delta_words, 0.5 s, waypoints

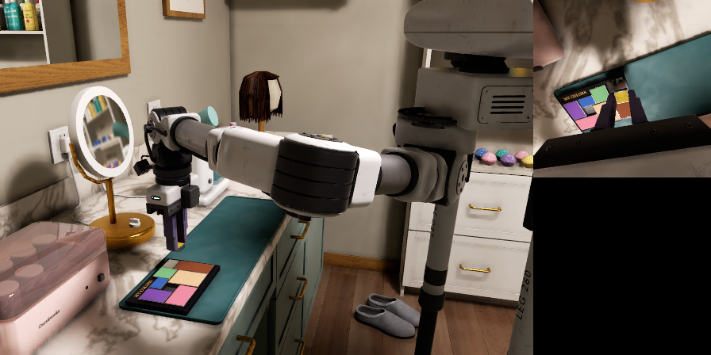R -170 382 792, 0 100 0, 36 0 93, 23. Camera 444, 0 30 95, 100 -1 0

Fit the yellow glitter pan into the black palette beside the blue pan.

R right 4 down 14 near 91 ccw 6 close 3
